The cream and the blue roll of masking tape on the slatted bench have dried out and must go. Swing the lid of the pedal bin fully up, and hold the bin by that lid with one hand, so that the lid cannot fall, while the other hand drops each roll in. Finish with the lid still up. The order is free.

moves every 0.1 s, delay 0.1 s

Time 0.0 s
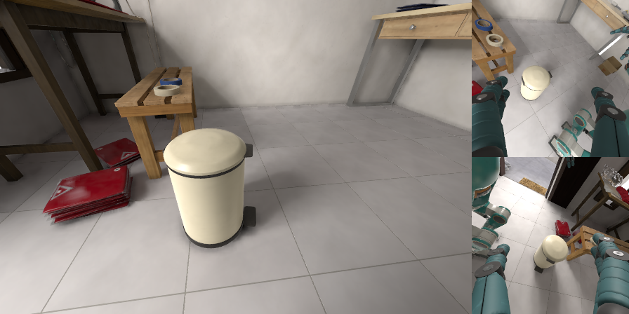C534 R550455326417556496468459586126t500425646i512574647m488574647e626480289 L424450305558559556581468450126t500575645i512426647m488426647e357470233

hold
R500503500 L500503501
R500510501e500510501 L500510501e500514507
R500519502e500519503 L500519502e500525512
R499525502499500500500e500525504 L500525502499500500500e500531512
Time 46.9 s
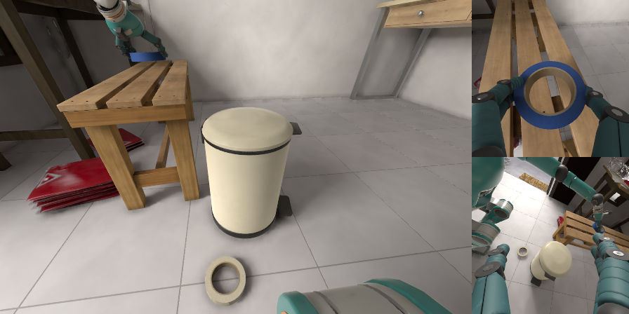C535 R553462326417556496468459586126t500425646i512574647m488574647e628488291 L425514418507564577600500490096t500559647i512450647m488441647e396481304

L500483448501516497500
L501488446501516497500
L502494445502516497500
L503500445502515498500
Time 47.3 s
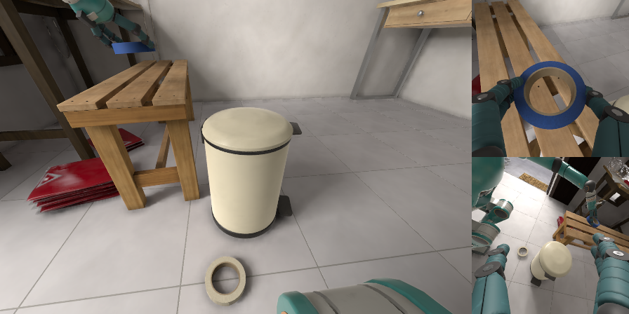C535 R553462326417556496468459586126t500425646i512574647m488574647e628488291 L426509395527562574595497468096t500559647i512450647m488441647e377480286

L503505445501514499500e470488457
L504509447501513499500
L505514447501513500500
L506518449501512500500
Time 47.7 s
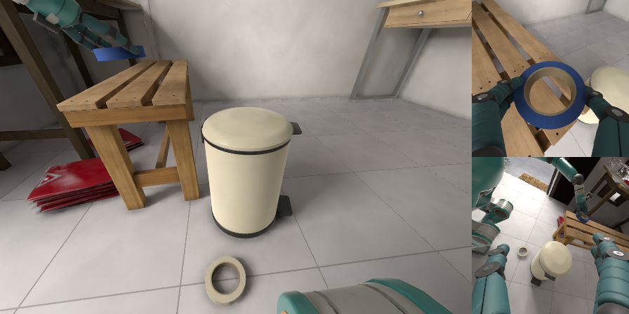C535 R553462326417556496468459586126t500425646i512574647m488574647e628488291 L428512375539560569588498452096t500559647i512450647m488441647e368476272

L506521450500511500500
L506525452500510501500
L506528454501510501500
L507531455501509501500
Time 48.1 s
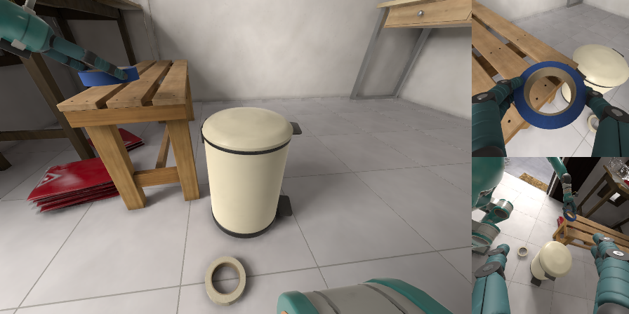C535 R553462326417556496468459586126t500425646i512574647m488574647e628488291 L431522353549560563579499439096t500559647i512450647m488441647e362471257

L507533456500508502500
L508535458500508502500
L508537461500507502500
L509539462499507502500
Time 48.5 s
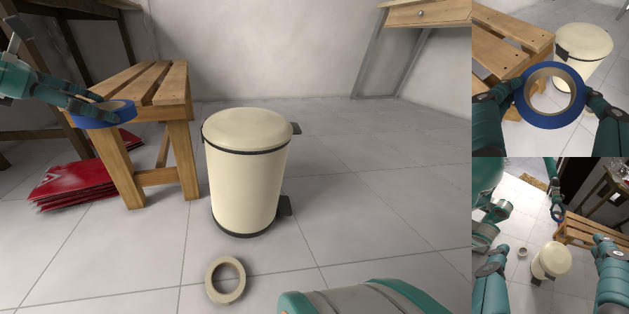C535 R553462326417556496468459586126t500425646i512574647m488574647e628488291 L434537334554561557571502430096t500559647i512450647m488441647e360468249

L509540464499506502500
L509542466500506501500
L509544467500505501500
L509545470499505502500
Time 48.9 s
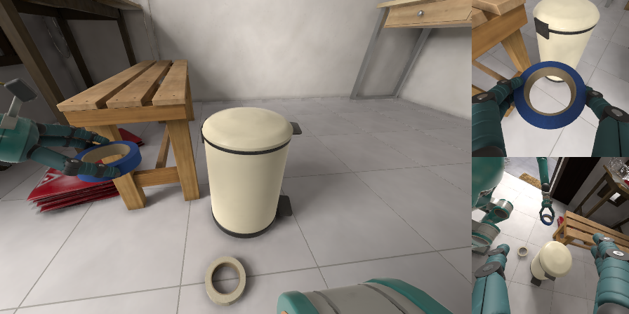C535 R553462326417556496468459586126t500425646i512574647m488574647e628488291 L439557317558563552564504423096t500559647i512450647m488441647e360480243

L509546472499505503500
L509547475499504502500
L510549477499504502500
L510550480499504502500
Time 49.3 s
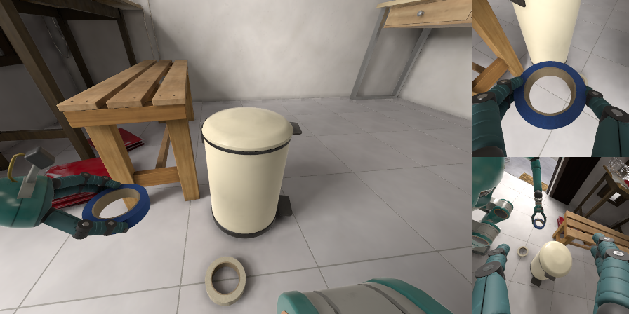C535 R553462326417556496468459586126t500425646i512574647m488574647e628488291 L443578306560565547559504419096t500559647i512450647m488441647e363496239

L510551483499503501500
L510552487499503501500
L510553491499503501500
L510553496500503500500t500471499m500530500
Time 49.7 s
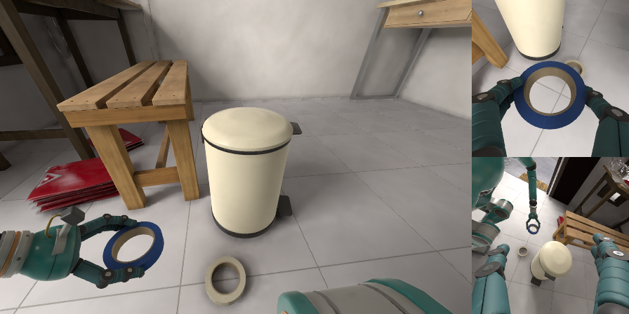C535 R553462326417556496468459586126t500425646i512574647m488574647e628488291 L447601300561567543555504416096t500559647i512450647m488441647e370511240

L510553500500502500500
L510553505499502500500
L509550508e529526532
L506544509
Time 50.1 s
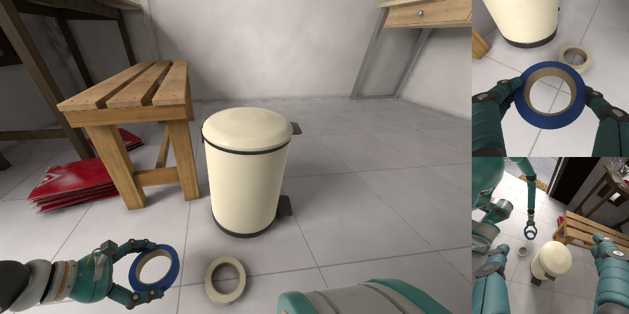C535 R553462326417556496468459586126t500425646i512574647m488574647e628488291 L451621301563566541552504415096t500559647i512450647m488441647e378522247

L503537506500500500500
L501529503
L500523501t500483501i500509500m500518501
L499517500t500497500i500502500m500503500
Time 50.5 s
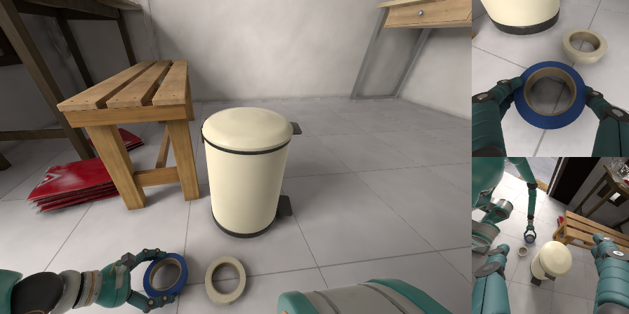C535 R553462326417556496468459586126t500425646i512574647m488574647e628488291 L453638303563566541552503415096t500559647i512450647m488441647e392532258

L499512500t500501500i500499500m500499500
Lt500502500i500497500m500498500
L499504498t500503500i500495500m500496500
Lt500505500i500489500m500494500
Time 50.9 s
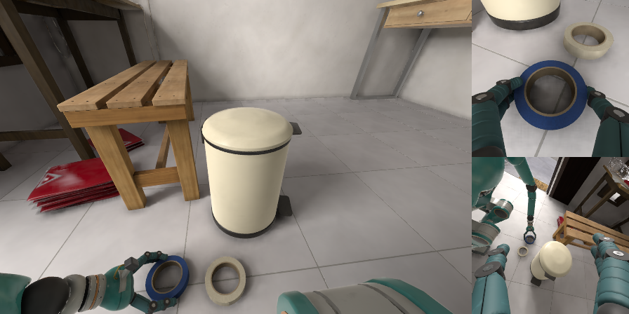C535 R553462326417556496468459586126t500425646i512574647m488574647e628488292 L452640304563565542552505415101t500562646i512449647m488439647e394534258

Lt500509500i500479500m500489500
Lt500507500i500477499m500493500
Lt500503499i500480497m500498500
Li500487497
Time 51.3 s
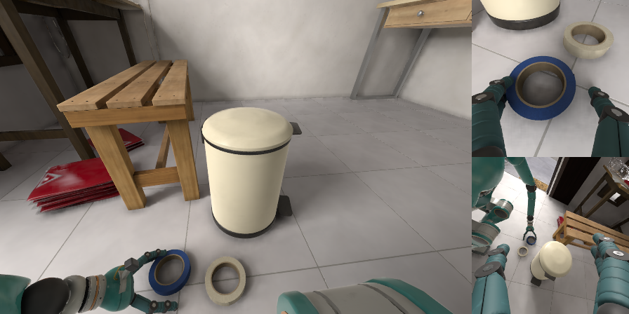C535 R553462326417556496468459586126t500425646i512574647m488574647e628488292 L452640304563565542552505415125t500571646i512430647m488426645e394534258

Li500490497m500506502
Li500492497m500508502
Li500494497m500510502
Li500495497m500511503
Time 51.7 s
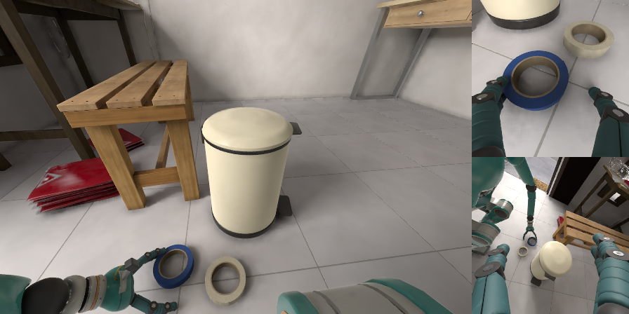C535 R553462326417556496468459586126t500425646i512574647m488574647e628488291 L452640304563565542552505415126t500570645i512428647m488425644e394534258

Li500495497m500512503
L499499498t500493501i500503500m500507503
L499490498t500488500i500512500m500505502
L500478499498500499500i500513500
L499466501499499497500t500499501i500501501m500504501
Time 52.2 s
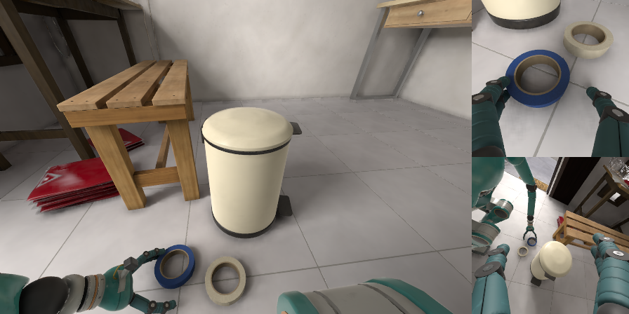C535 R553462326417556496468459586126t500425646i512574647m488574647e628488291 L452639303563566542552504415116t500564646i512432647m488430646e392533257

L497460502498497494500t500495502i500504502m500513502
L494459504497494490500t500483503i500513503m500521503
L493461507496492486500t500501499i500503499m500503499
L492462510496491484500t500505498i500499498m500500498
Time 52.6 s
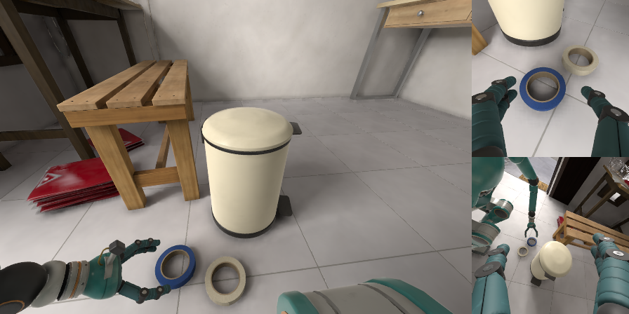C535 R553462326417556496468459586126t500425646i512574647m488574647e628488291 L451620305567560544558495418089t500551648i512445649m488445649e379521256

L492463511496490484500t500507499i500496499m500497499
L492465512495490484500t500488501i500509501m500511501
L492466514496489485500t500498500i500501500m500502500
L492467515496488485500t500503498i500499499m500498499
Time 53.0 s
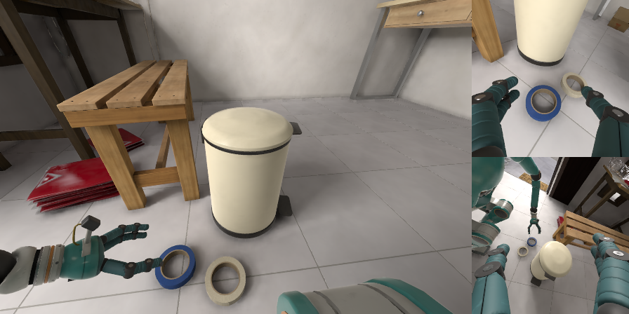C535 R553462326417556496468459586126t500425646i512574647m488574647e628488291 L447604310572547551566475429089t500553647i512446648m488447648e374512256

L492468514496488485500t500507498m500495499
L492468516496488486500
L492469516497488486500
L493471516497488486500
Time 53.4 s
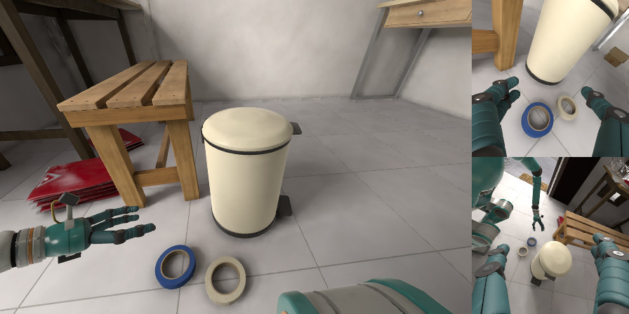C535 R553462326417556496468459586126t500425646i512574647m488574647e628488291 L444591316571536560570459442098t500558645i512443647m488443647e371508254

L493472516496487486500
L493473516496487487500
L493475516497487487500
L493476517497487487500
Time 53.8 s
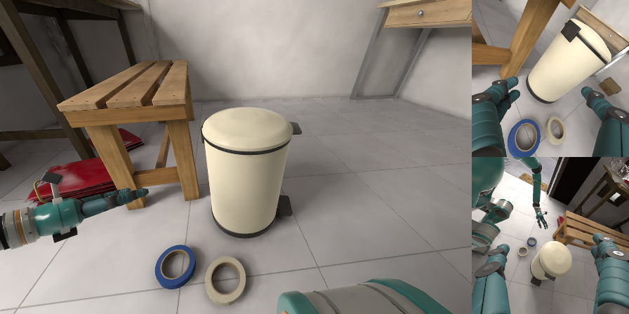C535 R553462326417556496468459586126t500425646i512574647m488574647e628488291 L441579323565526571569442458098t500558645i512442647m488443647e368505251

L493477516497487487500
L494477516497486487500
L495478516497486487500
L495480515497487487500
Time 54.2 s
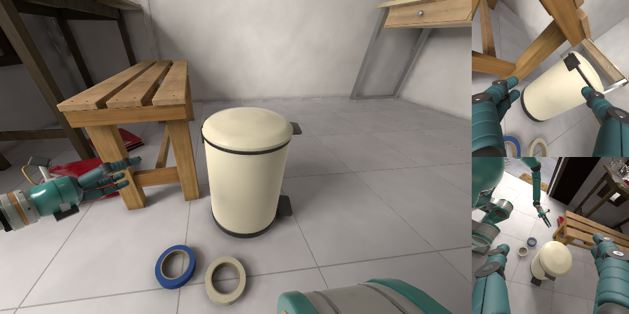C535 R553462326417556496468459586126t500425646i512574647m488574647e628488291 L437567332552517584562425477098t500558645i512442647m488443647e367504248

L495481515497487487500e501502500
L496482515497486487500e502503501
L496483514497486488500e503505501
L496485513497486488500e504507502
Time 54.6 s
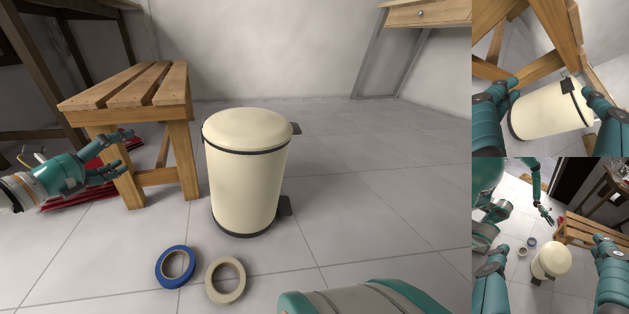C535 R553462326417556496468459586126t500425646i512574647m488574647e628488291 L435559338537513592550414492098t500558645i512442647m488443647e368506247

L497486513497486487500
L497487512497486487500
L497489511497486488500
L498491510497486488500
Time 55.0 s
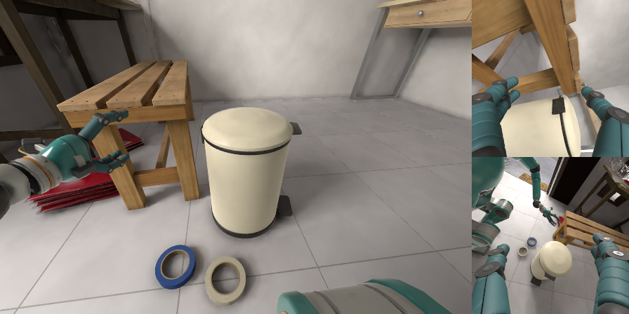C535 R553462326417556496468459586126t500425646i512574647m488574647e628488291 L433554343521512597535406503098t500558645i512442647m488443647e369508248

L499491509497486488500
L499493509497486488500
L499495508497486488500
L499496506497485488500
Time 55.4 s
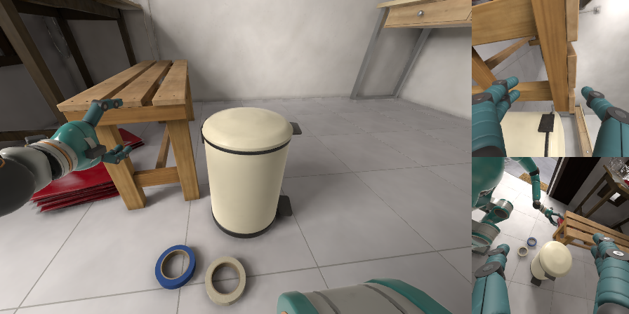C535 R553462326417556496468459586126t500425646i512574647m488574647e628488291 L432550348501515599513402514098t500558645i512442647m488443647e374516251

L500498504497487490500
L501499503498491493500
L501500502499494495500
hold
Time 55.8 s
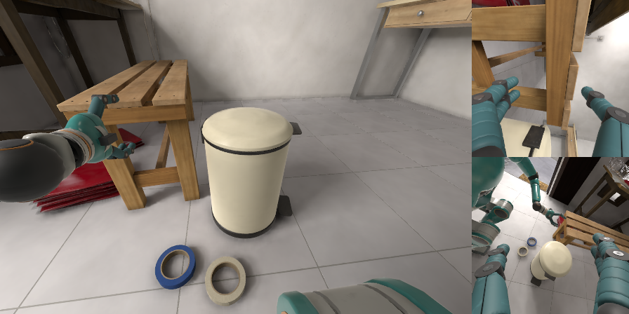C535 R553462326417556496468459586126t500425646i512574647m488574647e628488291 L431549349487519597497402519098t500558645i512442647m488443647e379522252

hold
L499499506
L497499512
L496499519e502496514
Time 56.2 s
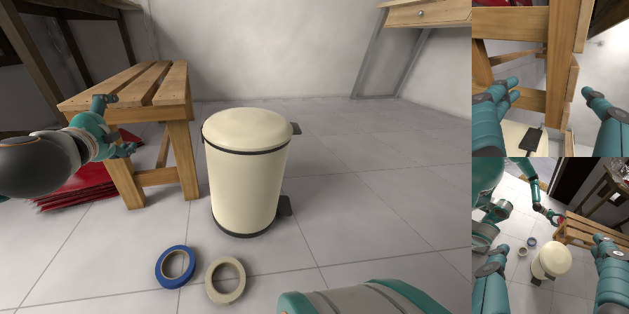C535 R553462326417556496468459586126t500425646i512574647m488574647e628488291 L431549351485519597495402519098t500558645i512442647m488443647e380522254

L496500525499499501500
L496499528
L495499528
L495499527499500500500
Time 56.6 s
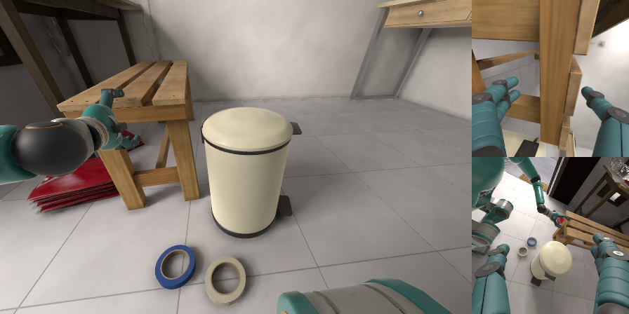C535 R553462326417556496468459586126t500425646i512574647m488574647e628488291 L429549362484520597496402519098t500558645i512442647m488443647e382521261

L496500526499500501500t500493500i500504500m500503500
L497499521t500486500i500512500m500511500
L497499515i500512500m500511500
L498500508i500512500m500511500
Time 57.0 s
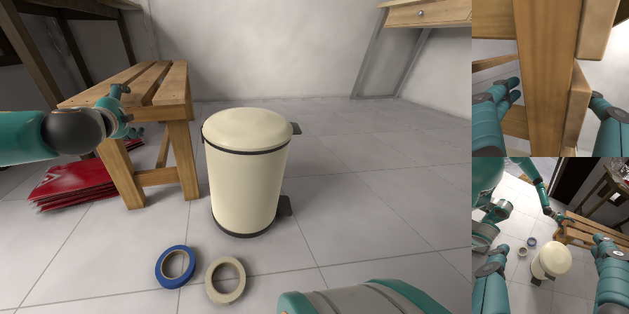C535 R553462326417556496468459586126t500425646i512574647m488574647e628488291 L427548372484520597497402520083t500550645i512449647m488449647e384520266

Lt500508500i500512500m500511500
Li500511500m500512500
Lt500501500i500501500m500501500
Lt500482500i500509499m500508499
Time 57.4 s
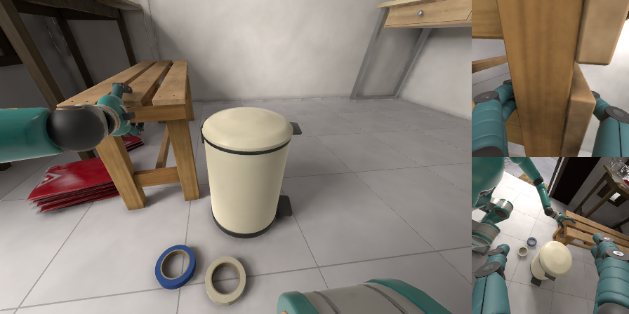C535 R553462326417556496468459586126t500425646i512574647m488574647e628488291 L427549373484520597497402520075t500555646i512463647m488462647e384520267

Lt500493500i500504500m500504500
Lt500499500i500505500m500510500
Li500505500m500505500
Lm500505500
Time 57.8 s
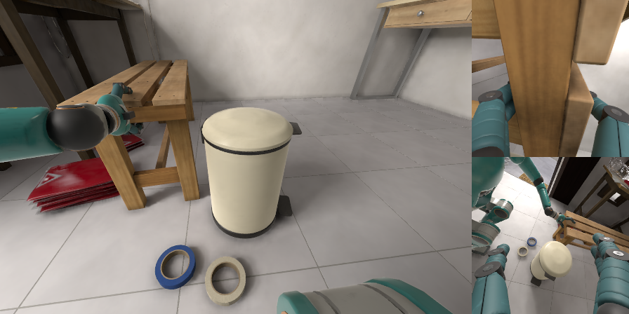C535 R553462326417556496468459586126t500425646i512574647m488574647e628488291 L427548373484520597497402520064t500549646i512467646m488468647e384520267

Lt500494500i500503500
L500500500t500482499i500509498m500510498
Lt500471496i500516496m500517495
Lt500469494i500518495m500518494
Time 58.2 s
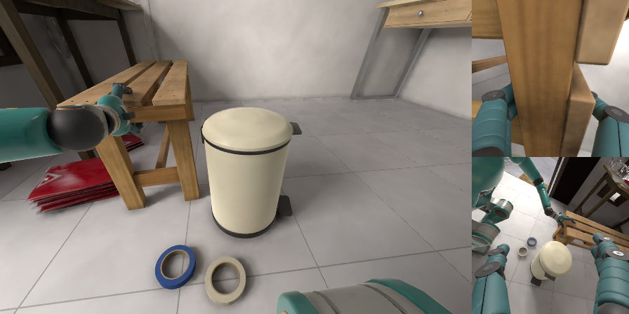C535 R553462326417556496468459586126t500425646i512574647m488574647e628488291 L427548373484520597497402520057t500547646i512472646m488473646e384520267

Lt500468492i500515495m500516495
Lt500468492i500514496m500517495
Li500512497m500516496
Lt500470493i500510498m500514497
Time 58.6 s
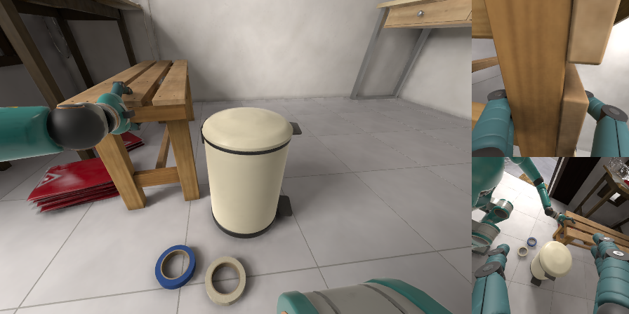C535 R553462326417556496468459586126t500425646i512574647m488574647e628488291 L427547374484518597497402518042t500541645i512483643m488482644e384520267

Lt500471493i500509498m500512496
Lt500472494i500508498m500511497
Lt500474494
Lt500475495i500507499m500510497
L500502498i500506499
L500498498m500509497
L500494498t500476495i500507498
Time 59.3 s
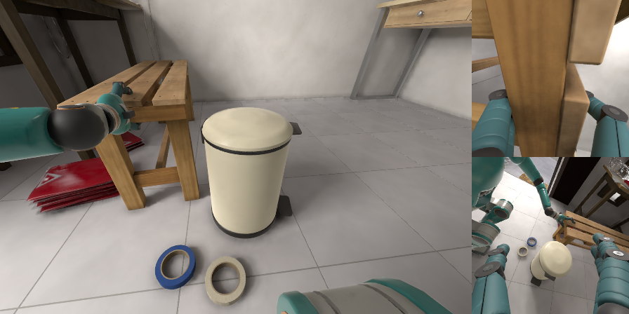C535 R553462326417556496468459586126t500425646i512574647m488574647e628488291 L427547374484519597497402519043t500542645i512482644m488481645e384520267

L500491498
L500491499
L500491501i500511497m500513496
L499491503
L499491506
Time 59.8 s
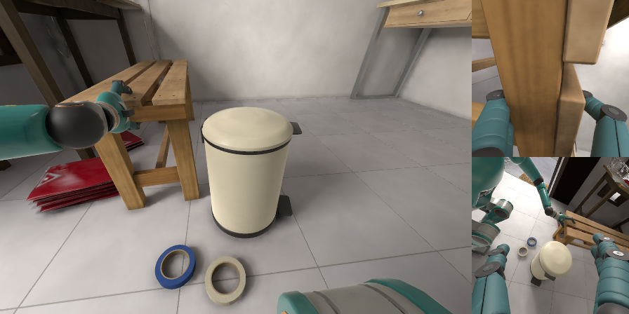C535 R553462326417556496468459586126t500425646i512574647m488574647e629488291 L427546374484519597497402518043t500540645i512479644m488479645e384520267

L498491509
L498491513
L497491517t500477495i500512497
L496491521
L494491525
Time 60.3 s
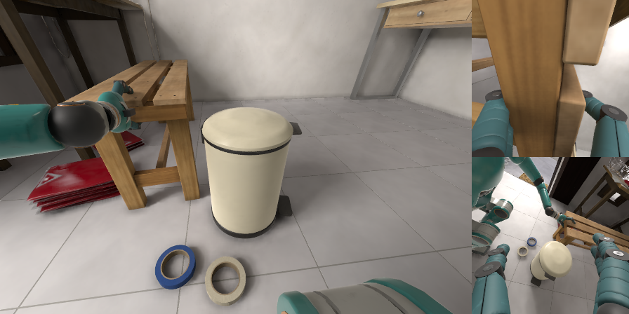C535 R553462326417556496468459586126t500425646i512574647m488574647e628488291 L427547375484519597497402519043t500539645i512479644m488479644e385520268

L492491528
L493491527t500476495i500513498m500515497
L493491526
L494491527
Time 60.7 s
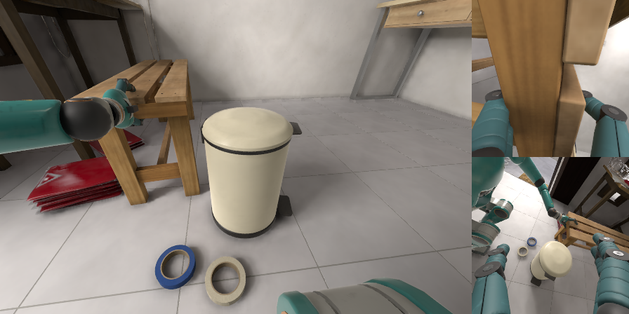C535 R553462326417556496468459586126t500425646i512574647m488574647e629488291 L426546382484519597497402518043t500539645i512479644m488479645e387520272

L494491528
L494491528
L493491528
L493491527
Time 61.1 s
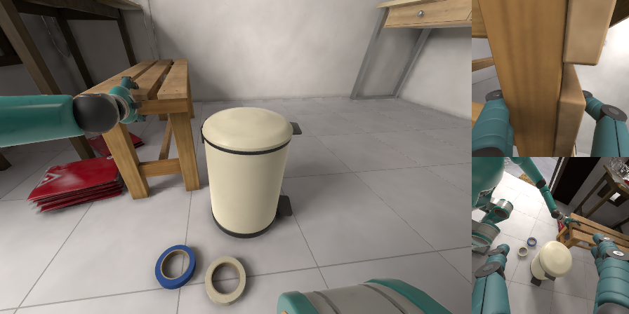C535 R553462326417556496468459586126t500425646i512574647m488574647e628488291 L425547389484518597497402518043t500539645i512479644m488479645e389520275

L493491527
L493491527t500477495i500512497m500514496
L494491528
L494491528
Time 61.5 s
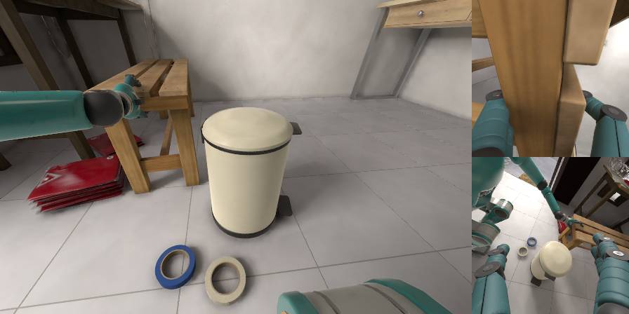C535 R553462326417556496468459586126t500425646i512574647m488574647e629488291 L423547397484518597497402518043t500539645i512479644m488479645e393519281

L493491528
L493491527497501500500
L493491527
L494491527
